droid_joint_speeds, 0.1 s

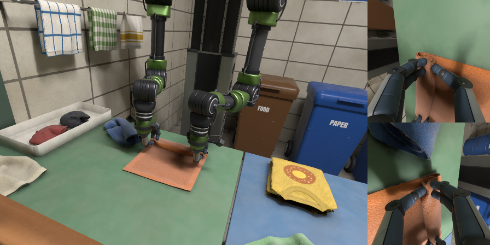R joints -22 -4 106 -2 -97 -159, 349 -89 834, -55 0 -83, -83 0 55, 9, tips 0 -14 145, 12 12 147, -12 11 147. L joints -17 -5 107 -2 -96 -163, 349 118 832, -56 0 -83, 83 0 -56, 10, tips 0 15 145, 12 -12 147, -12 -12 147. Torso joints 656. Base. Camera 1011 264 1273, -86 -29 -43, -36 93 8

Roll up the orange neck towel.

[-0.16, -0.30, 0.39, -0.32, 0.52, 0.14, 0.85, 0.000, 0.000, 0.000, 0.000, 0.000, 0.000, 0.000, 0.000, 0.000, -0.12, -0.30, 0.36, -0.23, 0.56, 0.12, 0.85, 0.000, 0.009, -0.004, 0.000, 0.000, 0.000, 0.000, 0.000, 0.000, 0.000, 0.000, 0.000, 0.00]
